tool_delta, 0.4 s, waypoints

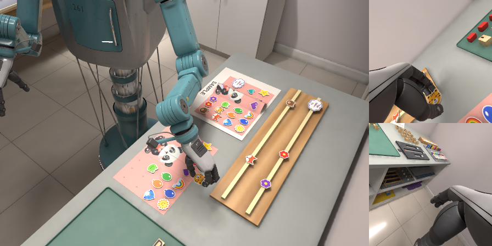R -541 610 666, 0 100 0, -32 0 -95, 96, tips 15 -12 123, 21 106 124, 4 106 125. L 44 705 440, 1 100 0, -78 1 62, 28, tips 15 -24 124, 21 -67 125, 5 -66 125. Base. Camera 781, 0 73 68, 100 0 0

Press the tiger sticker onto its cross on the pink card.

R500500500 L545609516499500500485t500496499i500503499m500502500 B500500500
